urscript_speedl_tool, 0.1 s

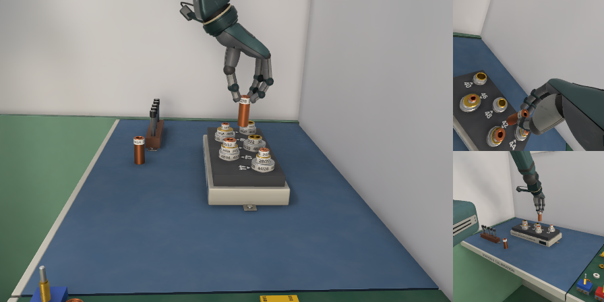R 45 172 799, -1 100 0, 96 1 27, 14, tips 15 31 124, 24 59 125, 7 60 125. Camera 356, 2 34 94, 100 -5 0

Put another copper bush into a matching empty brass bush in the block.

speedl(in_tool([0.096, 0.111, 0.058, -0.04, 0.01, -0.09]), a=5)
rq_move(255)
set_thumb([0.000, 0.000, 0.000])
set_index([0.000, 0.000, 0.000])
set_middle([0.000, 0.000, 0.000])
